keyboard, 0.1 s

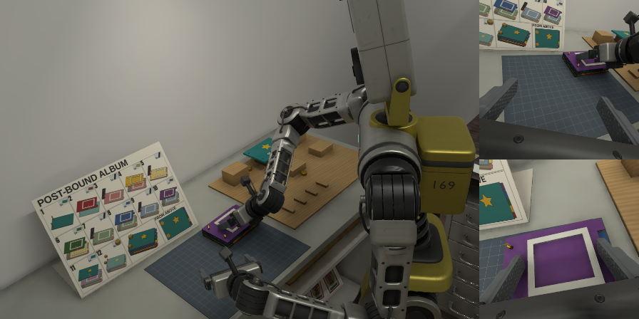R -96 929 1203, -57 64 51, 66 0 75, 100. L -105 847 900, -33 37 87, 94 0 35, 110. Base. Camera 973, -4 51 86, 100 8 0

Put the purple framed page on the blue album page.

R> d1 r10 w1
